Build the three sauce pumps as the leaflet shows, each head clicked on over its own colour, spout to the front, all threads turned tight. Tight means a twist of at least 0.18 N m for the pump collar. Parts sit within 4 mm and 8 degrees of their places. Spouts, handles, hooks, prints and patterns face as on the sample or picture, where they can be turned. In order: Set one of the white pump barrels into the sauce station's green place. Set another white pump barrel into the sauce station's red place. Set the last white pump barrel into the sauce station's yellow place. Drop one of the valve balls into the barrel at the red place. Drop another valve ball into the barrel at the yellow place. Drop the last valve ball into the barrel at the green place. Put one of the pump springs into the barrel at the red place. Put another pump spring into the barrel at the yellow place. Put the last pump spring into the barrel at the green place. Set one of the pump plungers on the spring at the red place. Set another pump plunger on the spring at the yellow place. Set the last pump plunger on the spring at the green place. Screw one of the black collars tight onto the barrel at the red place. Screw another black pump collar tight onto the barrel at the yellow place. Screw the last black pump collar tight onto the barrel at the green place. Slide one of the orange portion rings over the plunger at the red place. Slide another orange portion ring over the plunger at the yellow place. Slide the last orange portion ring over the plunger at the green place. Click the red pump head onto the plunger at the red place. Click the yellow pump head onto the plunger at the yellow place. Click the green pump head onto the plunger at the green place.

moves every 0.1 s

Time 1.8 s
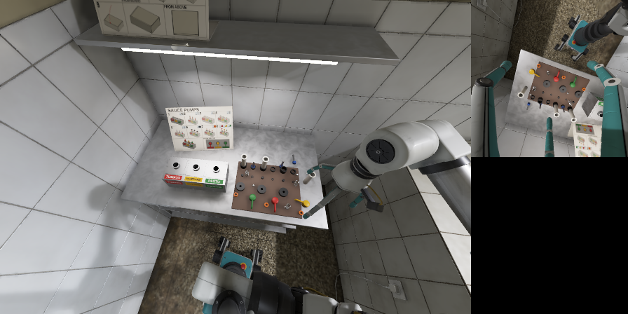C558 R575632294500600500405500531175t500404700i583548700m417548700e612585217

R498499499
B500503505
B500509518
B499518535
B498527550
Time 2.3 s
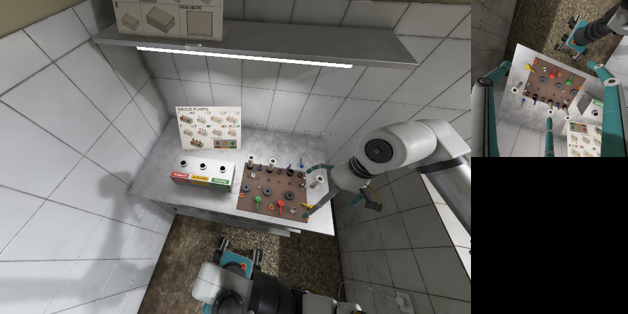C558 R573633295499600500405499531175t500404700i583548700m417548700e609585216

B498533559
B498534564
B497533564
B497529558
R504499496 B498523547
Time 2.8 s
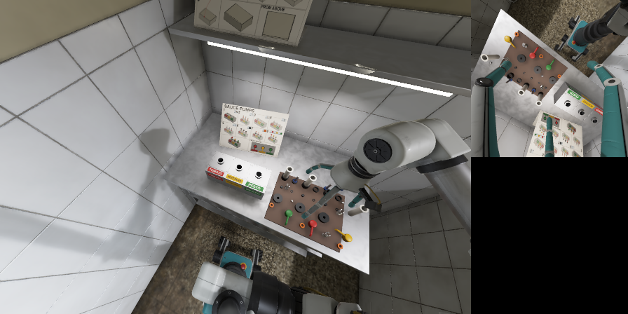C558 R575632294500600500405500530175t500404700i583548700m417548700e614584214

B499515533
B500507516
hold
hold
hold
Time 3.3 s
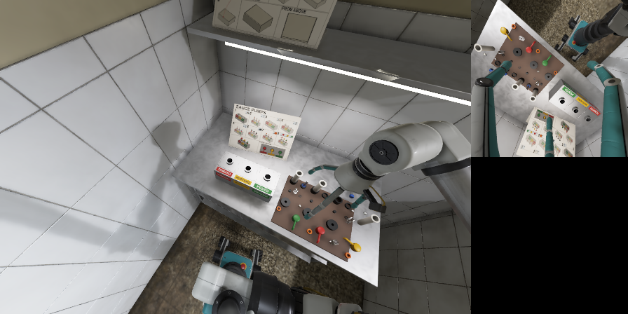C558 R577632293500600500405500531175t500404700i583548700m417548700e613586216

hold
hold
R497503506500499500500t500502500i499499500m501499500 B500500500
R500510512500497500500t500507500i494497500m506497500
R506521522500494500500t500512500i490494500m510494500
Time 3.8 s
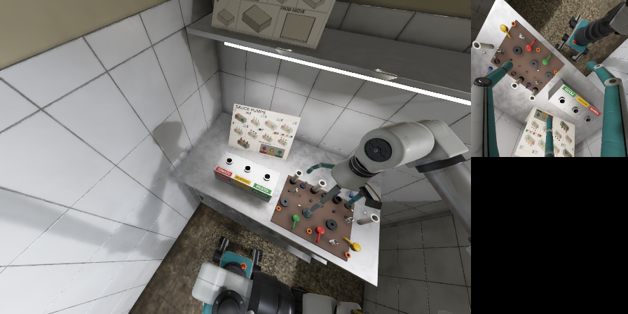C558 R576635297499600500404499528169t500409700i579546700m421546700e613586218

R508529530500491500500t500511500i490494500m510495500
R509535537500489499500t500511500i491495500m509495500
R509538541501489499500t500511500i490495500m510495500e508513532
R510540543501488500500t500511500i491495500m509494500
R511541543501488500500t500511500i491494500m509494500
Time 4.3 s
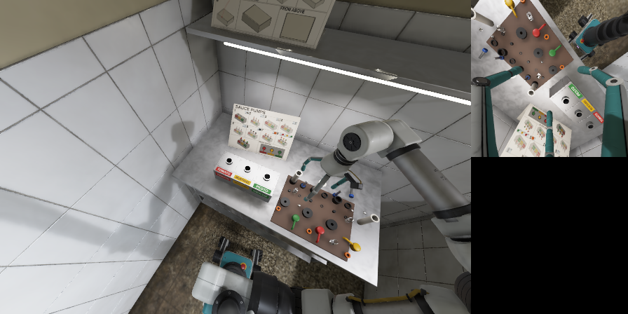C558 R581651314500600500401500512132t500428700i563537700m437537700e615589231

R511542543501488500500t500511500i491494500m509494500
R510542542501488499500t500511500i490494500m510495500
R510542542501488499500t500511500i490495500m510495500e506524538
R510542542501488499500t500511500i490495500m510495500e509531540
R511543542501488500500t500511500i490494500m510494500e507531539
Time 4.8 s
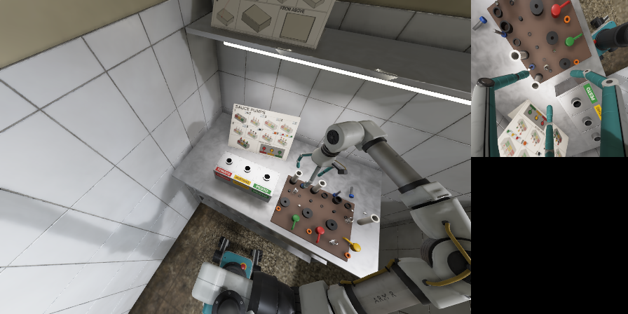C558 R586671333500600500400500493097t500446700i548528700m452528700e616597247

R510543541501488500500t500512500i490494500m510494500e502527537
R509542537501489500500t500512500i490494500m510494500e499524533
R507539533501490499500t500512500i490494500m510494500e498523530
R506532524501492499500t500511500i489494500m510494500
R503523515501494499500t500505500i495497500m504497500
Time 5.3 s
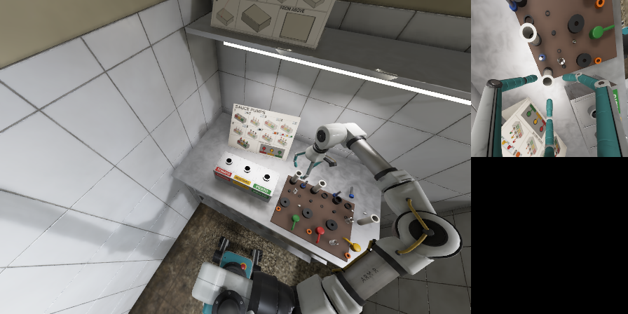C558 R590688348500600500403500478060t500465700i532519700m467519700e615607261

R500512506t500503500i495497500m505497500
R499505501t500504499i495497499m505497499
R499501500t500511498i487492497m514492497
Rt500502499i497498499m503498499
Rt500497501i503502501m497502501
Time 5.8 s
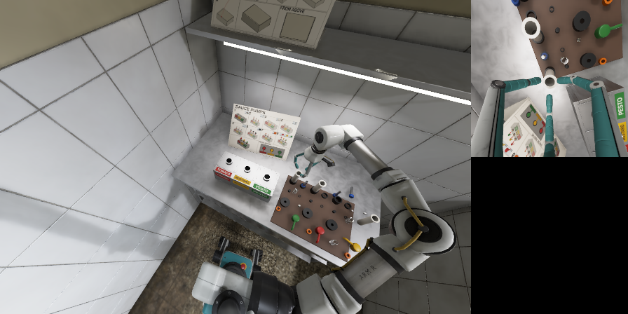C558 R590691349501600500403501476042t500471698i523513698m476513698e615609263

hold
hold
Rt500499500
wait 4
R498497498
R497497498
hold
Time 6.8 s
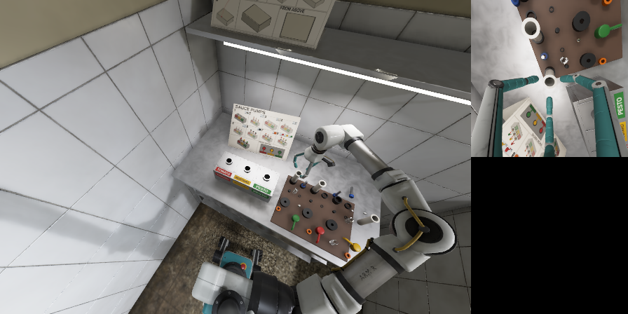C558 R590691349501600500403501476053t500467700i528516700m471517700e615609263

hold
hold
R499505500
R499512501
R499521501
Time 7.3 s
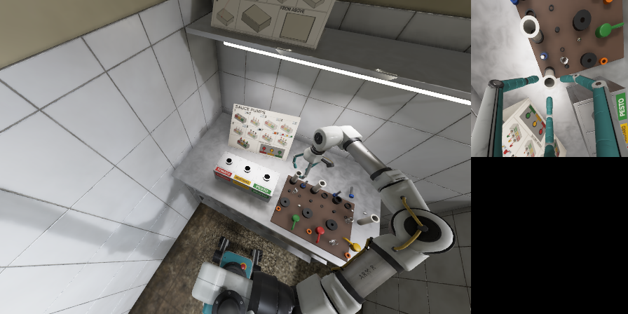C558 R590693349501600500403501476053t500467700i528516700m471517700e615609264

R498524501
R498522501500500501500
R498517500
R499510500
hold
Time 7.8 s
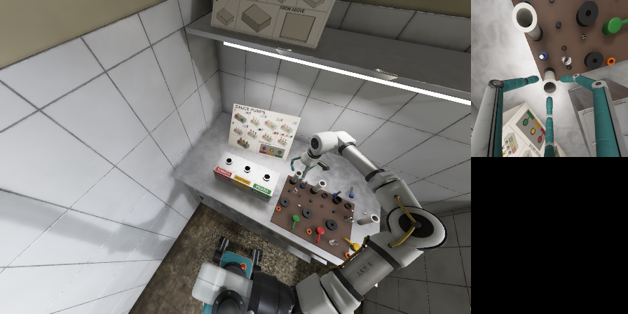C558 R590702350500600500403500476053t500467700i528516700m471517700e616613265

hold
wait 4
Rt500505500i495497500m505497500
hold
Rt500505500
Rt500505500i495497500m505497500
